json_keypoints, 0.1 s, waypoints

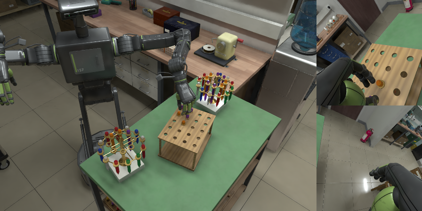R 397 -297 414, -1 1 -100, 100 0 -1, 96, tips 15 -12 123, 21 106 124, 4 106 125, -13 107 122, -28 104 102. L 481 415 220, 0 -1 -100, -97 -23 0, 23, tips 15 -28 125, 24 -66 125, 7 -66 125, -10 -40 66, -22 -39 60. Base. Camera 1297 84 1067, -71 18 -68, 25 97 0
{"right": {"points": [397.8, -298.0, 534.3, 338.9, -297.3, 414.7, 454.9, -297.5, 413.8], "thumb": [15.0, -12.0, 123.1], "index": [21.1, 105.7, 124.2], "middle": [3.9, 106.3, 125.3], "ring": [-12.5, 106.7, 121.6], "little": [-28.2, 104.4, 102.2]}, "left": {"points": [481.3, 416.5, 340.1, 460.5, 410.0, 220.2, 502.3, 419.8, 220.1], "thumb": [14.7, -27.6, 124.7], "index": [23.8, -65.6, 125.4], "middle": [6.7, -65.5, 125.0], "ring": [-10.2, -39.7, 65.7], "little": [-21.7, -39.1, 59.6]}, "base": [0.0, 0.0, 0.000]}

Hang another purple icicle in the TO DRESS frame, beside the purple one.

{"right": {"points": [397.3, -297.7, 534.1, 339.2, -297.6, 414.2, 455.2, -297.7, 414.1]}, "left": {"points": [476.3, 452.5, 316.1, 455.4, 445.8, 196.2, 497.1, 456.9, 196.1], "thumb": [14.7, -27.0, 123.9], "index": [23.8, -65.4, 125.4], "little": [-21.4, -39.1, 59.7]}, "base": [-1.1, 0.1, 0.001]}
